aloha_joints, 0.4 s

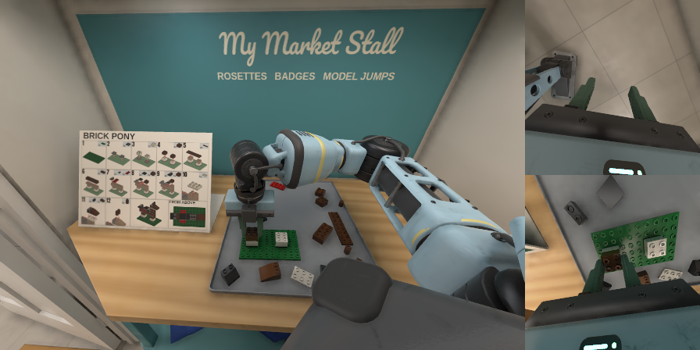R joints 123 60 -86 120 -87 94 -73, 441 -270 919, 1 -1 -100, -72 -69 0, 30. L joints 22 15 -69 26 -134 21 -156, -34 294 260, -32 0 -95, 1 100 -1, 60. Torso joints 361. Base. Head -45 31. Camera 192 -62 1286, 61 -61 -51, -71 -71 0
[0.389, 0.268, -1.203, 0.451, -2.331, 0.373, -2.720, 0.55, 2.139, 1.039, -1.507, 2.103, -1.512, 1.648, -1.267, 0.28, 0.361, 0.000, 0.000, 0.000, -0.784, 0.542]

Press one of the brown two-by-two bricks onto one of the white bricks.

[0.388, 0.271, -1.203, 0.456, -2.335, 0.374, -2.715, 0.55, 2.139, 1.039, -1.501, 2.103, -1.503, 1.650, -1.266, 0.42, 0.361, 0.000, 0.000, 0.000, -0.784, 0.542]
